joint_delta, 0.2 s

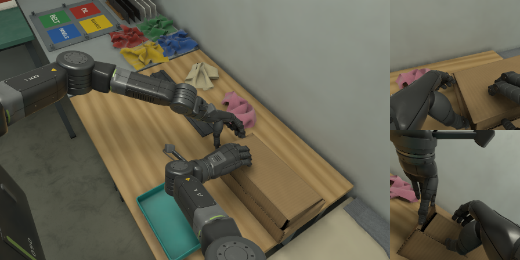R joints 78 11 -111 88 2 -76 110, 578 21 108, 57 0 -82, 82 0 57, 44, tips 15 17 124, 21 75 125, 4 76 125, -12 74 122, -27 74 109. L joints 73 32 -91 73 63 -34 66, 626 101 87, 2 -49 -87, -100 -8 2, 87, tips 15 4 125, 21 -98 125, 4 -98 125, -13 -99 122, -27 -98 106. Torso joints 378. Base. Camera 204 -342 841, 36 55 -76, 84 -54 0

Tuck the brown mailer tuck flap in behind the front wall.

R509504520495568529461481t501508499i500497500m500498500r500499500l500498500 L490497498500466509523486t496494500i500499501m500501500r500500500l500499500 B500500500
